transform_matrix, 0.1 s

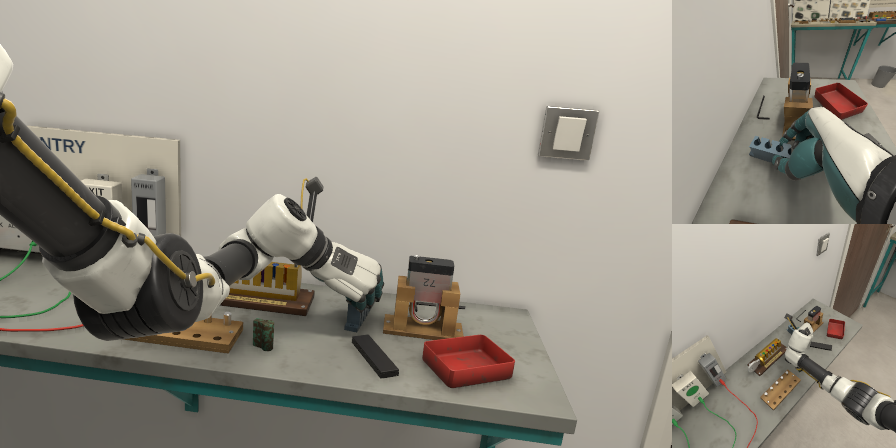R 571 -545 44, 58 -19 -79, -31 -95 0, 8, tips 15 30 124, 15 62 126, 6 44 73, -10 40 64, -21 39 58. Base. Camera -321 -466 441, 96 -3 -29, -1 -100 7
matrix: 0.750 -0.310 0.584 0.571 -0.246 -0.951 -0.189 -0.545 0.614 -0.002 -0.790 0.044; gripper: 0.008; thumb: 0.015 0.030 0.124; index: 0.015 0.062 0.126; middle: 0.006 0.044 0.073; ring: -0.010 0.040 0.064; little: -0.021 0.039 0.058
base: 0.000 0.000 0.000

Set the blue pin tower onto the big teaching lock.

matrix: 0.750 -0.310 0.584 0.571 -0.246 -0.951 -0.189 -0.544 0.614 -0.003 -0.789 0.052; gripper: 0.000; thumb: 0.016 0.039 0.122; index: 0.017 0.053 0.123; middle: 0.006 0.044 0.070; ring: -0.010 0.040 0.061; little: -0.020 0.039 0.056
